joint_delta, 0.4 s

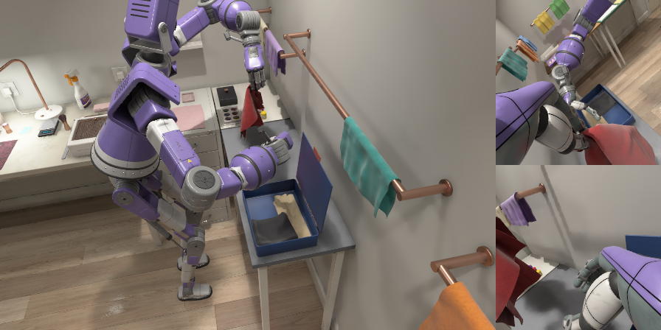R joints 64 64 -59 107 119 -40 2, 430 -110 962, -36 70 -61, 89 46 0, 44, tips 15 18 124, 21 76 125, 4 76 125, -12 77 122. L joints 131 41 -92 114 117 -57 -25, 401 4 1138, 9 -1 -100, 7 100 0, 0, tips 15 -37 126, 22 -50 126, 4 -49 126, -12 -47 122. Torso joints 460. Base. Camera 232 -1134 1757, 8 75 -65, 99 -16 -6

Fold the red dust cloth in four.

R498499500498501500498500t500500500m499500499r500500500 L459478534449566437337500t501487496i498509497m501505498r500500500 T501 B500500500
